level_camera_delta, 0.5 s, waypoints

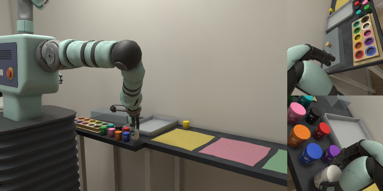R -50 373 1138, 0 100 0, 19 0 98, 26, tips 13 19 104, 18 57 106, 3 59 105. L -540 196 1548, 0 100 0, -99 0 10, 81, tips 13 10 103, 18 -89 104, 3 -90 105. Base. Camera 429, 0 18 98, 100 2 0

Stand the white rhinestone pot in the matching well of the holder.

R462448537501494500485t501513497i500491498m500495498 L499500500
